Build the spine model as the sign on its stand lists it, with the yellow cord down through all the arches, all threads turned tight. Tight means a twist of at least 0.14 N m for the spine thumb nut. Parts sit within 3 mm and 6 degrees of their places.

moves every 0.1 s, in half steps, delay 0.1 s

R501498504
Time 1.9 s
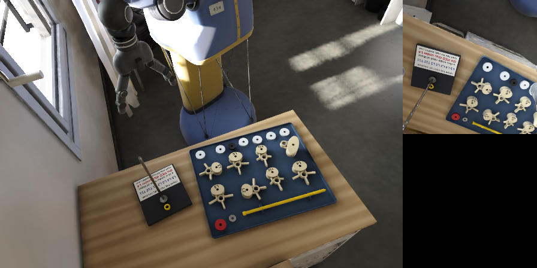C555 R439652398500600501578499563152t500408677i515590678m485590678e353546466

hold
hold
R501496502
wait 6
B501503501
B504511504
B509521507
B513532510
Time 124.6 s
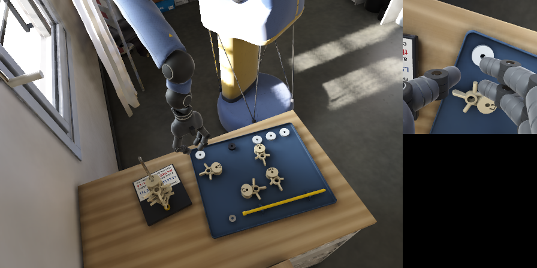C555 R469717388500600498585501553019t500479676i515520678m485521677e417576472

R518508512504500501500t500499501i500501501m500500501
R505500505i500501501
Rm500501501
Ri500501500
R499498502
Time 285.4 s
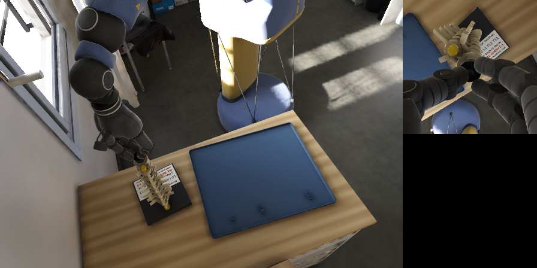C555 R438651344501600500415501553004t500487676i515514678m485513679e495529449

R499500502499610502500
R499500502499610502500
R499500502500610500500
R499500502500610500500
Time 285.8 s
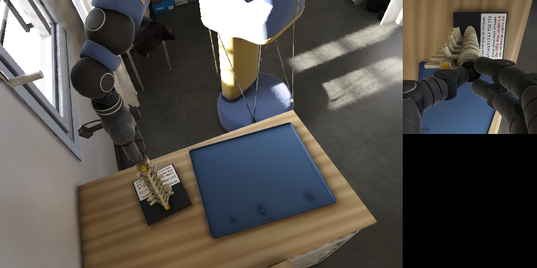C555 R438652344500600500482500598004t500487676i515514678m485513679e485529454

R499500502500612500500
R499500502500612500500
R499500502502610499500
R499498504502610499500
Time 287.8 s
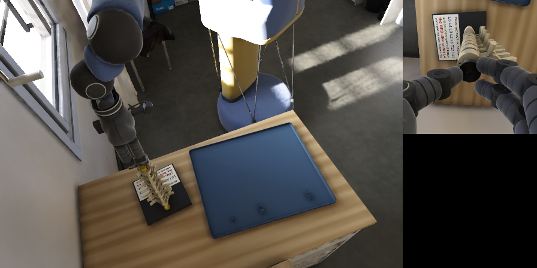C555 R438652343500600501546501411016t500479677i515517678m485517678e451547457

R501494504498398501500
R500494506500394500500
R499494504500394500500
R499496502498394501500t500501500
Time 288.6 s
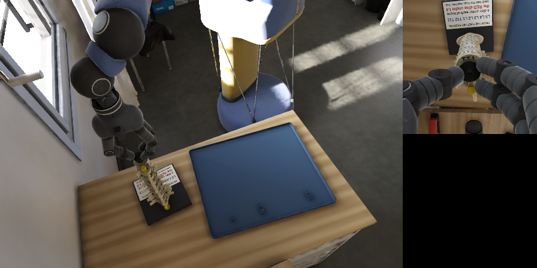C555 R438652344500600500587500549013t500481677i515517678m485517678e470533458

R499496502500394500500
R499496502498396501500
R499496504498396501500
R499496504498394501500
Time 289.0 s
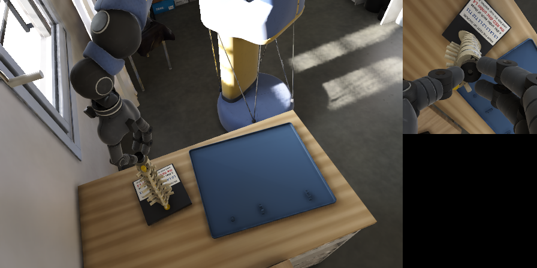C555 R438651344499600500525500597013t500481677i515517678m485517678e481529456

R501498504500394500500e541504474
R499496504500396500500
R499496502499396498500
R499496502499396498500
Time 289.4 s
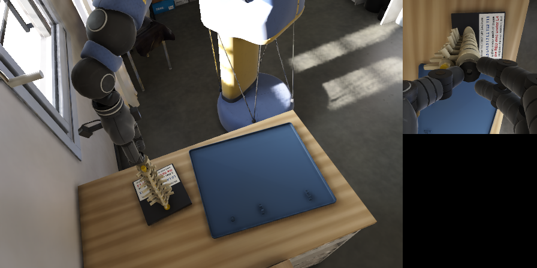C555 R438651344500600501447499585013t500481677i515517678m485517678e490529452

R499498504498396501500
R501498504498396501500
R501496504500404500500
R497498503500412500500
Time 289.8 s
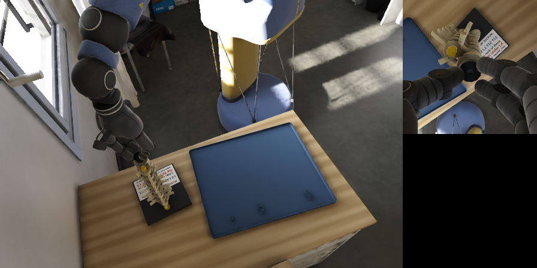C555 R438651344499600500403499523013t500481677i515517678m485517678e500530447

R497498503499414498500e499516480
R499496504499414498500e485510490
R500496506500414500500e486510494
R499498504500412500500e487512491
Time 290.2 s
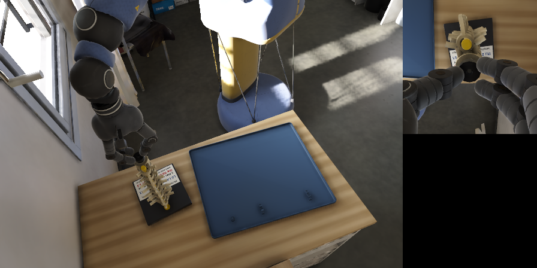C555 R438651344500600500409500458013t500481677i515517678m485517678e501530446

R501496504500410500500e487512491
R501496502500412500500e491510490
R501498504500416500500e492512488
R499498502500428500500
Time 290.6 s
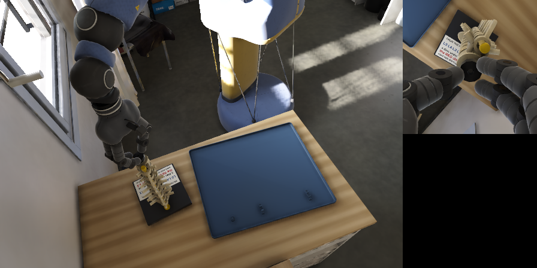C555 R438652344500600500455500411013t500481677i515517678m485517678e500530446

R499496502500460500500
hold
hold
hold
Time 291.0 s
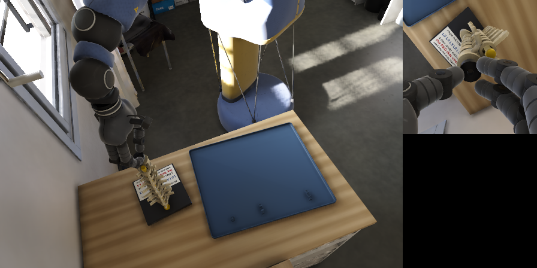C555 R438651344500600500472500404013t500481677i515517678m485517678e502531445

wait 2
R499498504
hold
R499496504
hold
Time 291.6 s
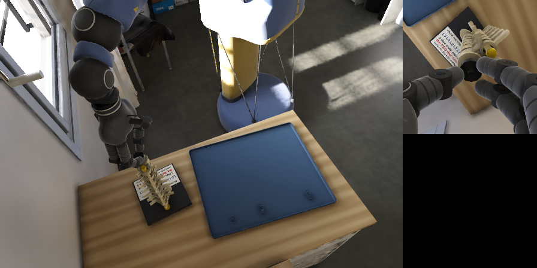C555 R438652344500600500471500404013t500481677i515517678m485517678e502531445

hold
R501498502
R500502500t500504500i500496500m500496500e500518479
Rt500505500i500495500m500495500
Rt500505500i500495500
Rt500506499i500494499m500495500
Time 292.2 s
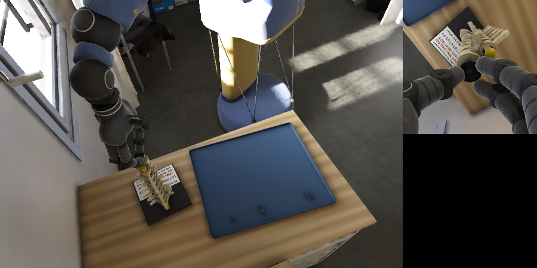C555 R438652344500600500471500404009t500483677i515516679m485514678e503532443

Rt500507499i500493499m500495500
Rt500508499i500493499m500499500
Ri500498499m500500499
Rt500505498i500495498m500496498
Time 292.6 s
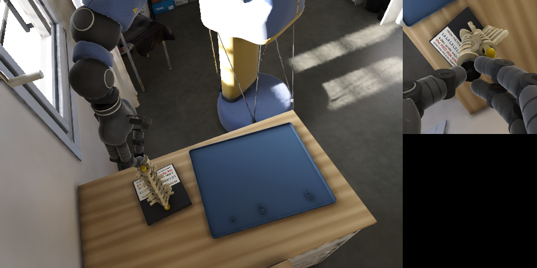C555 R438651344500600500471500404005t500486678i515515680m485513679e503532444

Rt500507496i500491496m500491497
Rt500512494i500487495m500487496
R499502504498506501500t500514493i500486494m500487495
R501502504498544501500t500514494
R501502504500586500500
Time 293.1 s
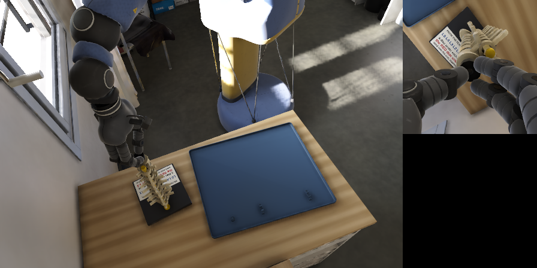C555 R438651344500600500466500406003t500487677i515514679m485512679e502531445

R499502504499606498500
R499502502499610498500
R499502502500610500500
R501502502500608500500
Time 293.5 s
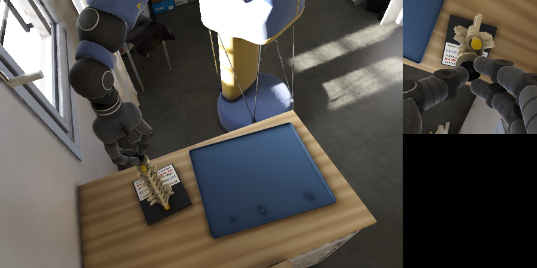C555 R438652344500600501409501458003t500487677i515514679m485512679e493529450

R501502502498608501500
R501500502498610501500
R499500502498610501500
R498500501500608500500
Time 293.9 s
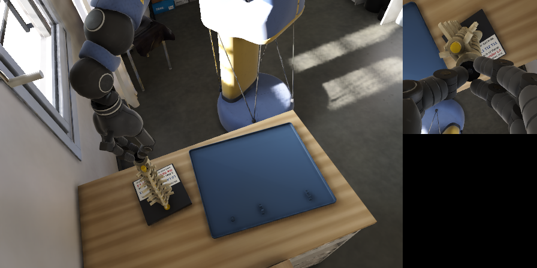C555 R438652344500600500407500538003t500487677i515514679m485511679e484529455

R498500501500608500500
R498500501501610502500
R499500502501610502500e445528497
R499500502500610500500
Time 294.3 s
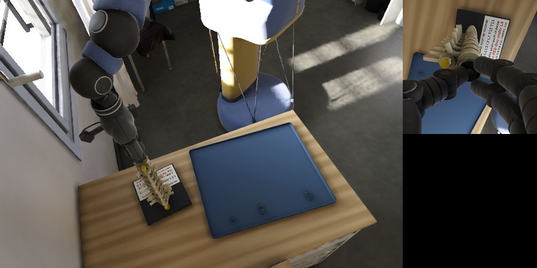C555 R438652344500600500464500593003t500487677i515514679m485512679e473532457

R497500503500610500500
R497500503500608500500
R497500503501608502500
R497498503502610501500
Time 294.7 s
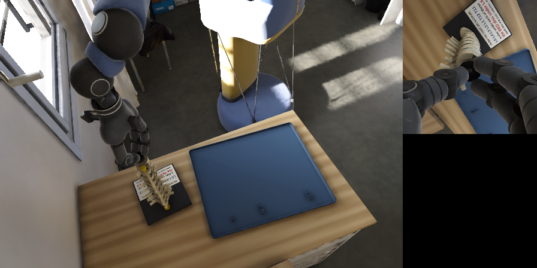C555 R439652344501600499544500590003t500487677i515514679m485512679e462538458

R497498503502610499500
R497498505500610500500
R495498505500610500500
R497498505500608500500
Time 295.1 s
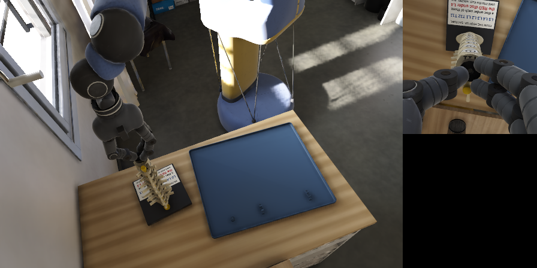C555 R439652343500600499596500528003t500487677i515514679m485512679e451546458

R497498505502608499500
R497498505502610499500e473546478
R498498507502608499500
R500498506502604499500
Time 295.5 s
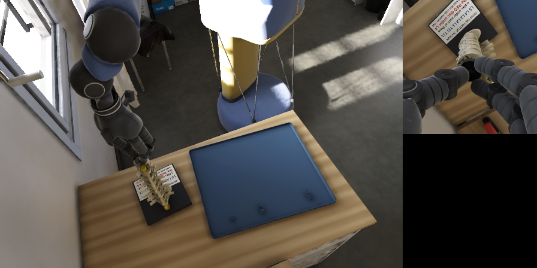C555 R438652343500600500586500449003t500488677i515515679m485512679e444554457

R499498504502604499500t500509495i500489495m500491495
R499498504500602500500t500501498i500496497m500498498
R499498504500568500500t500495500i500502499m500504499
R499496504500526500500t500494501i500503499m500505500
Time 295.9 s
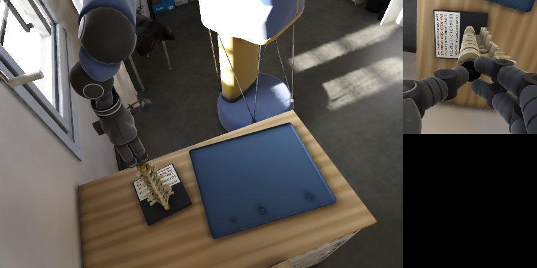C555 R438652343500600500529500404004t500487676i515515679m485512678e438561456

Rt500493501m500505500
Rm500502500
R501498504500498500500t500499500e509500489
R501496502500466500500e538464494
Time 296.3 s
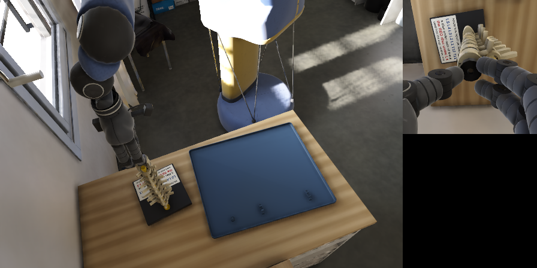C555 R438652343500600500524500403014t500480677i515517678m485517678e439560456

R503494503500426500500t500501500e555444497
R504492505500406500500
R501494504498400501500
R499496502498398501500e536472496
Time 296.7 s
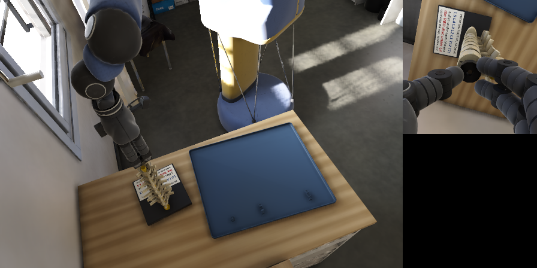C555 R439652344500600501572501430013t500481677i515517678m485517678e449549457

R499496502500396500500
R501494504498396501500
R501496504498398501500
R499496504498398501500
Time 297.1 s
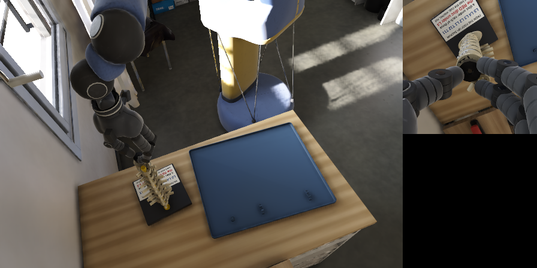C555 R439652344500600500600500502013t500481677i515517678m485517678e458541458

R501496502500398500500
R501496504500398500500e546480487
R499496504498398501500
R499496504498404501500
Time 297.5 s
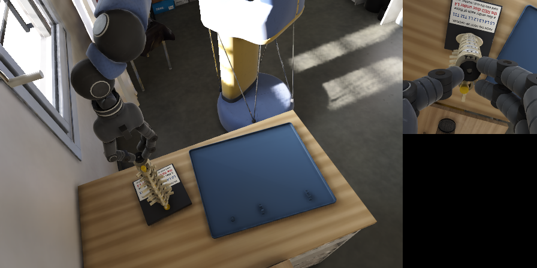C555 R439652344500600501569500572013t500481677i515517678m485517678e468535458

R499496504498410501500e541488484
R501496502498412499500
R501496502498406499500
R499498504500400500500
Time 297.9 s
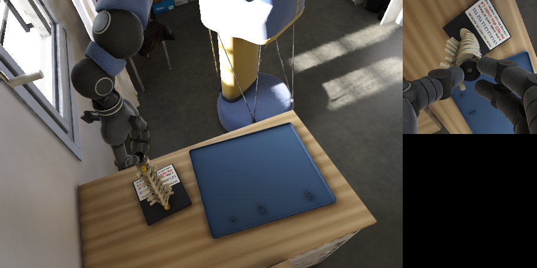C555 R439652343500600500505500600013t500481677i515517678m485517678e478530456

R499496504500398500500
R499498504498398501500
R499496504498398501500
R499496502498400501500
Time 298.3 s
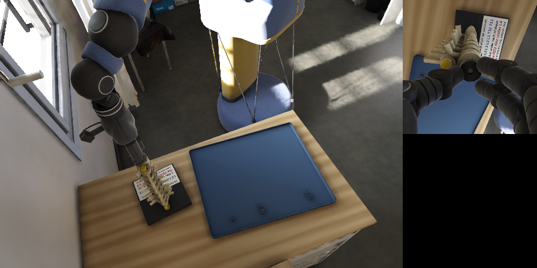C555 R439652344500600500433500574013t500481677i515517678m485517678e488528453

R501498502500400500500
R499498502500398500500
R499496502499398498500
R499496504499398498500
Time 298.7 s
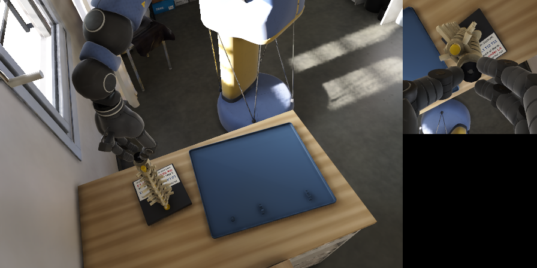C555 R438652344499600500400499506013t500481677i515517678m485517678e497529449

R499496504500400500500
R499498504500404500500
R499498502499410498500
R499498502499416498500e523534456
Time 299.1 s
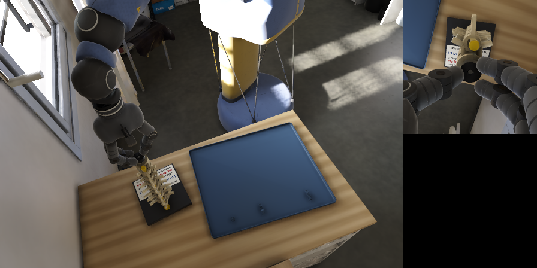C555 R438652344499600500424500436013t500481677i515517678m485517678e504532443

R499498504500444500500
R501496504500480500500
hold
hold
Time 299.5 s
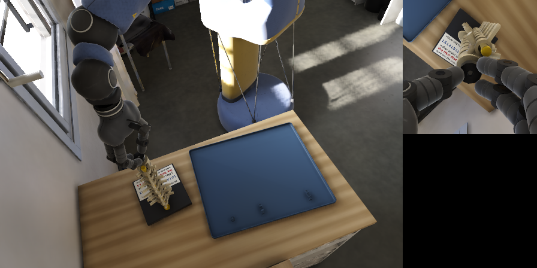C555 R438652344500600500449500414013t500481677i515517678m485517678e508534439

R497500503
R497504503
Rt500505500i500495500m500495500
hold
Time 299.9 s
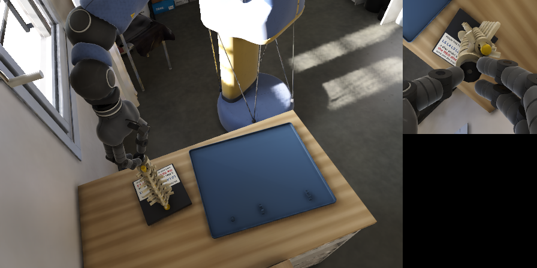C555 R438652344500600500449500414013t500482676i515517678m485517678e508534439

Rt500505500i500495500m500495500
Rt500506500i500494500m500495500
Rt500507500m500495500
Rt500508499i500493499m500500499
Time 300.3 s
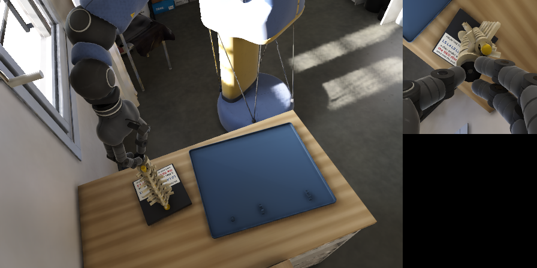C555 R438652344500600500449500414007t500483678i515514679m485513679e507534439

Rt500506497i500495498m500496498
Rt500511495i500491496m500492497
Rt500513493i500488494m500488495
Rt500514493i500487494m500488495
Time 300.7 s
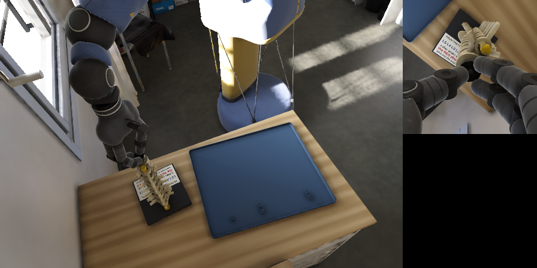C555 R438652344500600500449500414004t500487677i515513679m485512678e507535439

R499502504500522500500
R499502504500564500500
R499502504500592500500
R499502504498600501500
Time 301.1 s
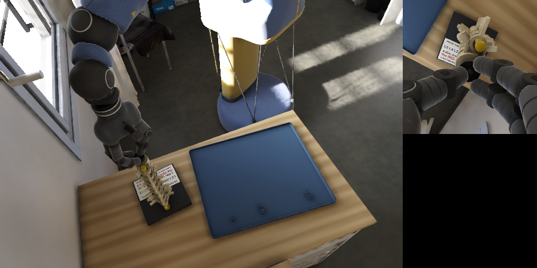C555 R438652344500600501419500441004t500486677i515513679m485512678e503532442

R499502504498602501500
R501502504500602500500
R501502502500602500500
R499500502498602501500
